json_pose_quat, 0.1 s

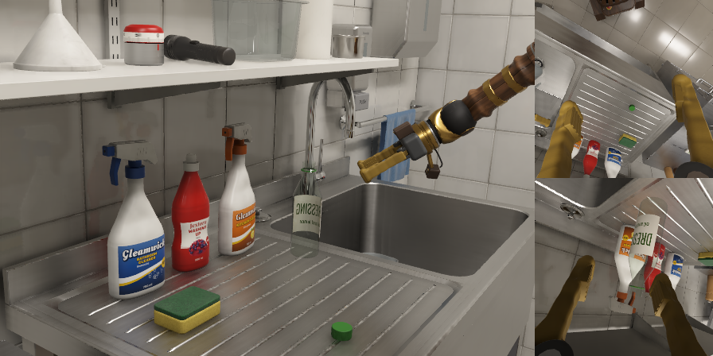R 604 -405 1073, 80 -22 -56, 26 97 0, 64. L 434 -8 1336, 0 0 -100, 0 100 0, 100. Camera 1030 750 1357, -18 -95 -25, -98 17 3
{"right": {"position": [0.604, -0.405, 1.073], "rotation": [0.466, 0.114, 0.875, -0.062], "gripper": 0.064}, "left": {"position": [0.434, -0.008, 1.336], "rotation": [0.001, 0.000, 1.000, 0.000], "gripper": 0.100}}

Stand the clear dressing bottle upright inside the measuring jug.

{"right": {"position": [0.649, -0.379, 1.091], "rotation": [0.479, 0.090, 0.871, -0.054]}}
